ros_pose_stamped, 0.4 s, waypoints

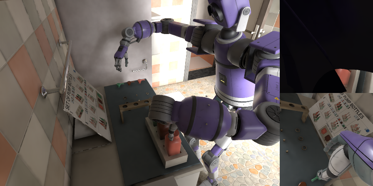R 462 -437 1000, -1 0 -100, 84 55 0, 55, tips 15 12 124, 23 83 126, 6 81 125, -10 40 65. L 465 176 986, 0 0 -100, 77 64 0, 43, tips 17 -18 124, 24 -77 126, 5 -75 125, -10 -43 56. Base. Camera 744 548 1497, -30 -76 -57, -92 40 -5
right_pose: {position: {x: 0.4617, y: -0.4373, z: 1.0000}, orientation: {x: -0.477, y: -0.879, z: 0.000, w: 0.003}}
right_gripper: {position: 0.0548}
right_thumb: {thumb_x: 0.0148, thumb_y: 0.0121, thumb_z: 0.1244}
right_index: {index_x: 0.0233, index_y: 0.0830, index_z: 0.1257}
right_middle: {middle_x: 0.0065, middle_y: 0.0809, middle_z: 0.1255}
right_ring: {ring_x: -0.0098, ring_y: 0.0405, ring_z: 0.0655}
left_pose: {position: {x: 0.4652, y: 0.1763, z: 0.9861}, orientation: {x: 0.425, y: 0.905, z: -0.001, w: 0.001}}
left_gripper: {position: 0.0432}
left_thumb: {thumb_x: 0.0166, thumb_y: -0.0175, thumb_z: 0.1244}
left_index: {index_x: 0.0243, index_y: -0.0767, index_z: 0.1261}
left_middle: {middle_x: 0.0052, middle_y: -0.0746, middle_z: 0.1255}
left_ring: {ring_x: -0.0098, ring_y: -0.0431, ring_z: 0.0556}
base: {forward: 0.0000, left: 0.0000, turn_left: 0.000}

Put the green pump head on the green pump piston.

right_pose: {position: {x: 0.4975, y: -0.4803, z: 0.9150}, orientation: {x: -0.478, y: -0.879, z: 0.002, w: -0.001}}
right_gripper: {position: 0.0462}
right_thumb: {thumb_x: 0.0148, thumb_y: 0.0154, thumb_z: 0.1244}
right_index: {index_x: 0.0233, index_y: 0.0770, index_z: 0.1257}
right_middle: {middle_x: 0.0065, middle_y: 0.0757, middle_z: 0.1255}
right_ring: {ring_x: -0.0098, ring_y: 0.0407, ring_z: 0.0658}
left_pose: {position: {x: 0.4589, y: 0.2118, z: 1.0461}, orientation: {x: 0.321, y: 0.947, z: 0.000, w: 0.002}}
left_gripper: {position: 0.0508}
left_thumb: {thumb_x: 0.0161, thumb_y: -0.0147, thumb_z: 0.1244}
left_index: {index_x: 0.0238, index_y: -0.0800, index_z: 0.1257}
left_middle: {middle_x: 0.0057, middle_y: -0.0799, middle_z: 0.1255}
left_ring: {ring_x: -0.0098, ring_y: -0.0407, ring_z: 0.0648}
base: {forward: -0.0005, left: -0.0003, turn_left: 0.000}
